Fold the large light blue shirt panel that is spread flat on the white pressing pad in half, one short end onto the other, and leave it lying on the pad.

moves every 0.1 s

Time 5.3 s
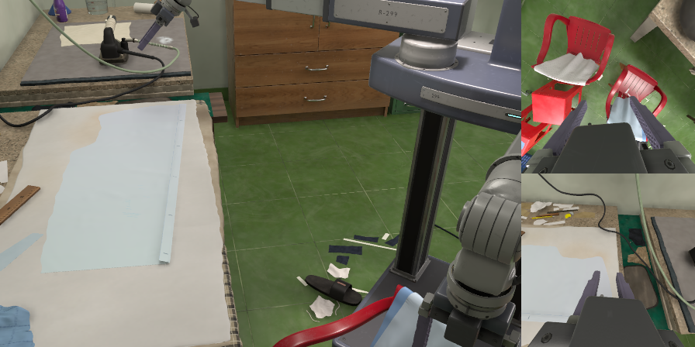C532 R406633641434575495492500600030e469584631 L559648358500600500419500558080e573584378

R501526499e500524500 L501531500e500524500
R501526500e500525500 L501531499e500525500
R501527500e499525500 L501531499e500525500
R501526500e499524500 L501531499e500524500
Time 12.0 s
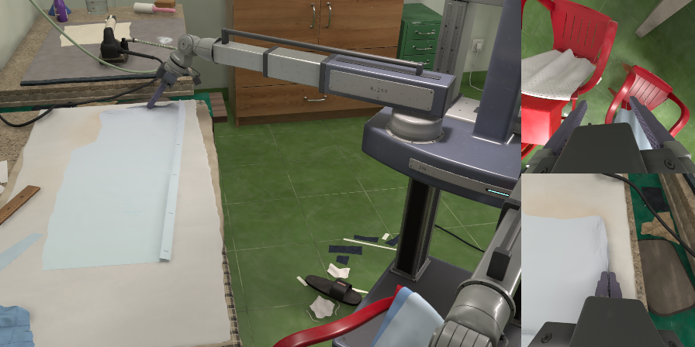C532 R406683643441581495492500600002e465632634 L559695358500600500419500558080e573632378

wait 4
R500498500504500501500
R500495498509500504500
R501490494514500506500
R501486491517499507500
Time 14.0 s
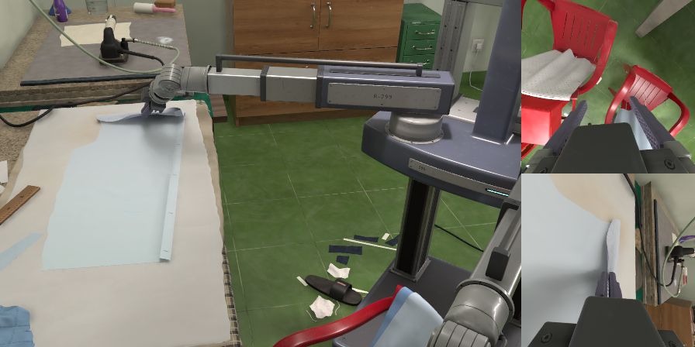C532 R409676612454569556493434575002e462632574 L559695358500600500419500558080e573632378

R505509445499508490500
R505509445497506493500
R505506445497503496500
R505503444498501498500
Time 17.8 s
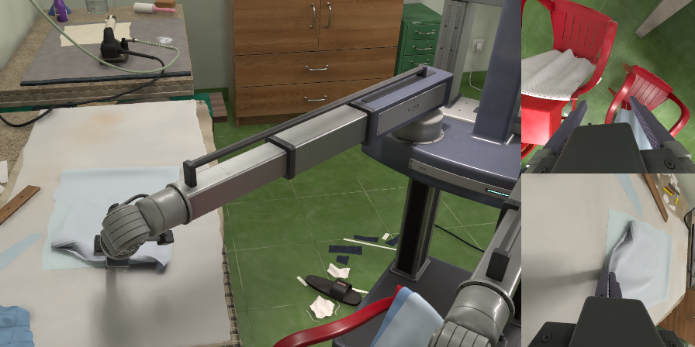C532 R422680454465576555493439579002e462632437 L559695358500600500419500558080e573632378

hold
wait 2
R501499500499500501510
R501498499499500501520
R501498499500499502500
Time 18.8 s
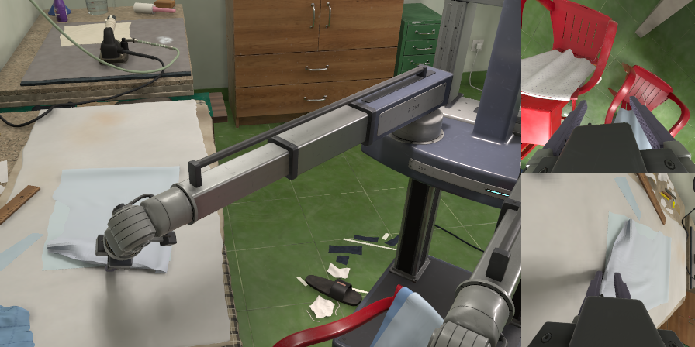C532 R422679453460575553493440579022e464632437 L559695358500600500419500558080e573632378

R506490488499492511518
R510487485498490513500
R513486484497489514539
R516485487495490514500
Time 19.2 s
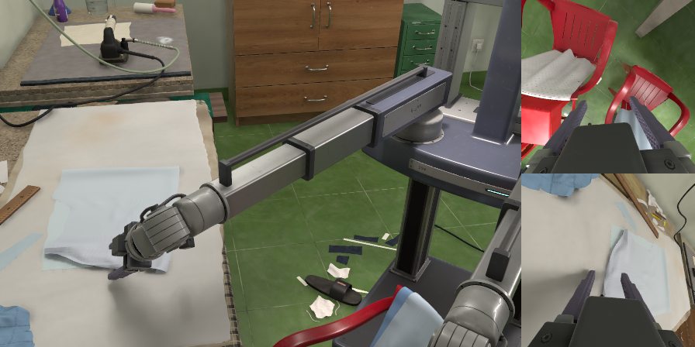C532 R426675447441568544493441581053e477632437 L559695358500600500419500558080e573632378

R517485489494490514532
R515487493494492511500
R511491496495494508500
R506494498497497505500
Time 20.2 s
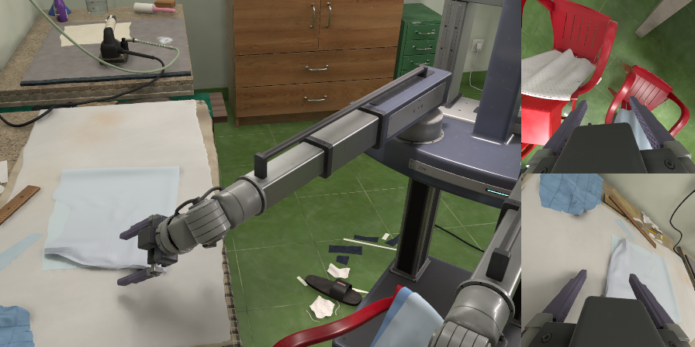C532 R431671444428561532493447585080e493632443 L559695358500600500419500558080e573632378

R501494501e500495500 L500494501e500495500
R501486500e500488500 L500486501e500488500
R501477500e501480500 L501477501e500480500
R500470500e502476499 L501470500e500476500
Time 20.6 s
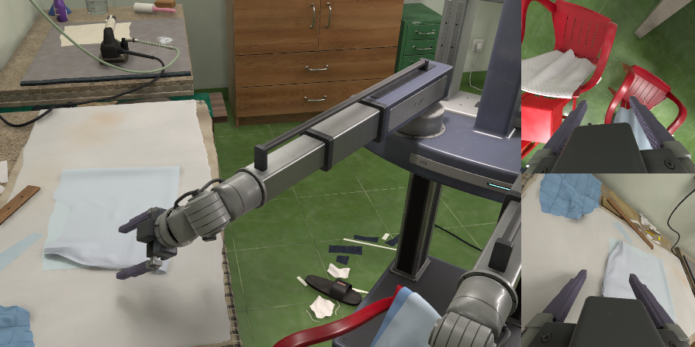C532 R431666444428561532493447585080e493628443 L559690358500600500419500558080e573628378

R500467501e503475499 L501467500e500475500
R501468501e502475500 L500467500e500475500
R501471501e501476500 L500468501e500476500
R501474501e500475501 L500470501e500475500
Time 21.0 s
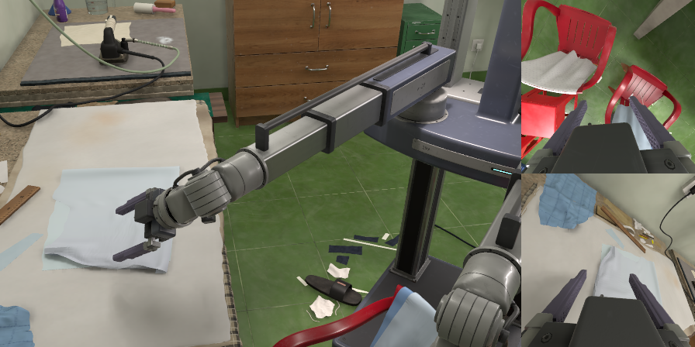C532 R431655444427560533494447584080e494618443 L559680358500600500419500558080e573618378

R500479500e498477501 L501476501e500477500
L501486500
hold
hold
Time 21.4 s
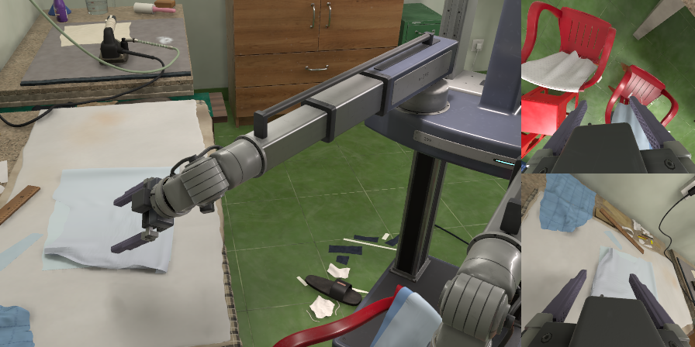C532 R431651444428561532493447585080e493612443 L559675358500600500419500558080e573612378

hold
R501498501
hold
hold
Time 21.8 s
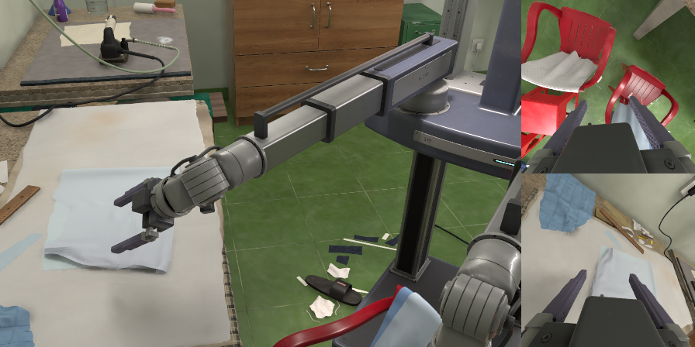C532 R431651444428561532493447585080e493612443 L559675358500600500419500558080e573612378

hold
hold
hold
hold
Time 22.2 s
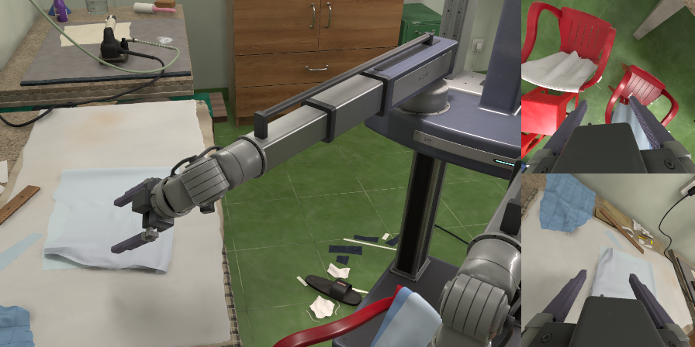C532 R431651444428561532493447585080e493612443 L559675358500600500419500558080e573612378

done
